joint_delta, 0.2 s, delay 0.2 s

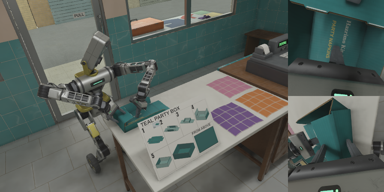R joints 130 34 -133 104 -32 38 42, 452 -47 910, 9 60 -80, -10 -79 -61, 65. L joints 102 34 -101 92 113 -71 -45, 469 73 857, -4 -34 -94, -99 14 -1, 0. Torso joints 268. Base. Camera 1429 -540 1732, -69 49 -54, 63 77 -10

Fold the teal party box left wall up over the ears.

R496449496474440549570492 L495495497493502498496500 T499 B500500500
